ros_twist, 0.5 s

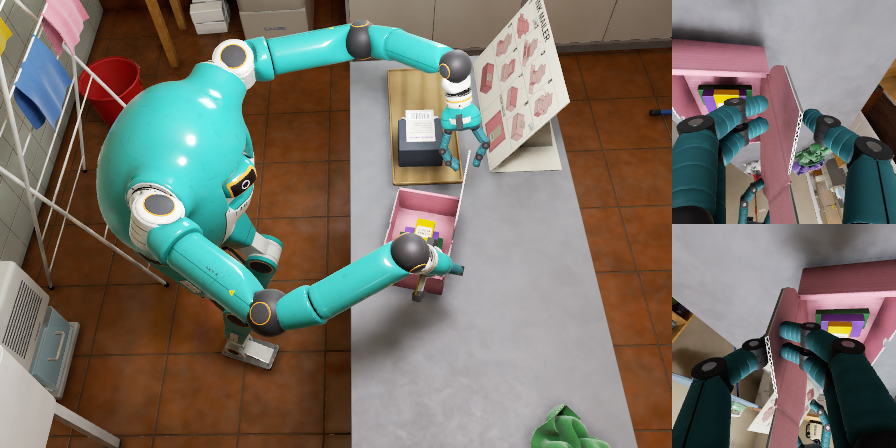R 668 -141 186, 24 42 -88, -97 13 -21, 0, tips 0 -12 144, 12 3 145, -12 3 146. L 667 156 187, 25 -40 -88, 97 15 20, 31, tips 0 26 145, 12 -22 146, -12 -22 147. Base. Camera 706 -810 1386, -21 51 -84, 96 27 -7

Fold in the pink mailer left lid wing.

right_twist: {linear: {x: 0.000, y: 0.000, z: 0.000}, angular: {x: 0.00, y: 0.00, z: 0.00}}
right_gripper: {position: 0.000}
right_thumb: {thumb_x: 0.000, thumb_y: 0.000, thumb_z: 0.000}
right_index: {index_x: 0.000, index_y: 0.000, index_z: 0.000}
right_middle: {middle_x: 0.000, middle_y: 0.000, middle_z: 0.000}
left_twist: {linear: {x: 0.000, y: 0.000, z: 0.000}, angular: {x: 0.00, y: 0.00, z: 0.00}}
left_gripper: {position: 0.013}
left_thumb: {thumb_x: 0.000, thumb_y: -0.015, thumb_z: 0.000}
left_index: {index_x: 0.000, index_y: 0.011, index_z: 0.000}
left_middle: {middle_x: 0.000, middle_y: 0.017, middle_z: 0.000}
cmd_vel: {linear: {x: 0.000, y: 0.000}, angular: {z: 0.000}}
